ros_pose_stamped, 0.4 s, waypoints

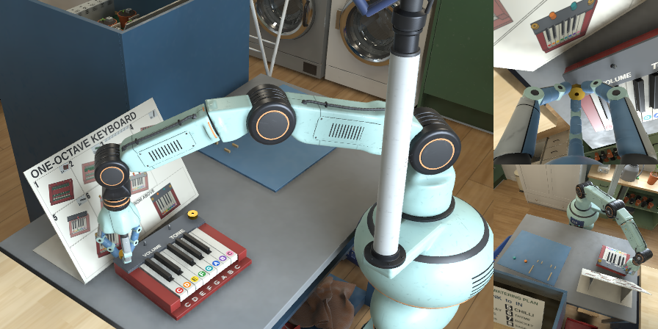R 407 563 77, 0 0 -100, -78 -63 0, 19, tips 0 -16 146, 16 9 146, -15 9 146. Base. Camera -574 1156 1140, 57 -58 -59, -71 -71 1
pose: {position: {x: 0.4071, y: 0.5629, z: 0.0772}, orientation: {x: -0.902, y: 0.432, z: -0.002, w: 0.001}}
gripper: {position: 0.0190}
thumb: {thumb_x: 0.0000, thumb_y: -0.0165, thumb_z: 0.1461}
index: {index_x: 0.0159, index_y: 0.0089, index_z: 0.1460}
middle: {middle_x: -0.0155, middle_y: 0.0091, middle_z: 0.1462}
base: {forward: 0.0000, left: 0.0000, turn_left: 0.000}

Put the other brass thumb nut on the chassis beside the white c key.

pose: {position: {x: 0.4076, y: 0.5637, z: 0.0704}, orientation: {x: -0.900, y: 0.436, z: -0.002, w: 0.002}}
gripper: {position: 0.0042}
thumb: {thumb_x: 0.0000, thumb_y: -0.0053, thumb_z: 0.1410}
index: {index_x: 0.0016, index_y: 0.0017, index_z: 0.1388}
middle: {middle_x: 0.0007, middle_y: 0.0008, middle_z: 0.1371}
base: {forward: 0.0001, left: -0.0005, turn_left: 0.000}
